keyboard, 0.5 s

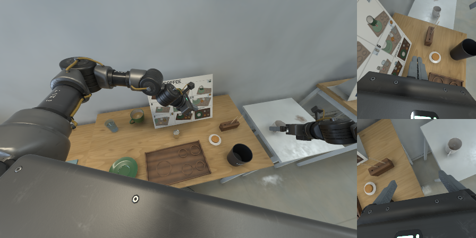R 536 522 312, 1 84 55, 100 0 -2, 110. L 91 484 419, 66 70 28, 32 8 -95, 1. Base. Head 11 54. Camera 1566, 0 81 58, 100 0 0

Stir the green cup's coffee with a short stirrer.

L> a120 r3 s8 k1 q11 l1 x1
